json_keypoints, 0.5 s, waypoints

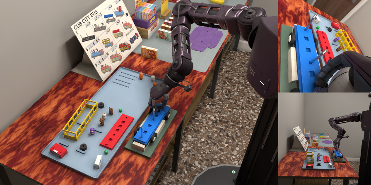R 389 -192 83, -4 -3 -100, 100 5 -5, 16, tips 12 24 104, 20 52 105, 6 53 105, -8 35 50, -18 34 45. Base. Camera 717 696 987, -20 -73 -66, -97 26 0
{"arm": {"points": [394.0, -188.5, 202.6, 371.0, -192.8, 83.6, 406.5, -191.0, 82.0], "thumb": [12.4, 24.1, 104.4], "index": [20.4, 51.9, 105.4], "middle": [5.8, 52.6, 104.7], "ring": [-8.1, 35.3, 49.8], "little": [-17.9, 33.8, 45.0]}, "base": [0.0, 0.0, 0.000]}

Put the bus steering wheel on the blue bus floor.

{"arm": {"points": [395.0, -188.6, 200.4, 379.5, -192.5, 81.0, 400.0, -191.5, 80.1], "thumb": [13.7, 31.8, 102.5], "index": [19.4, 46.9, 104.4], "middle": [4.9, 50.6, 104.7], "ring": [-8.2, 34.9, 50.1], "little": [-17.6, 33.8, 45.3]}}
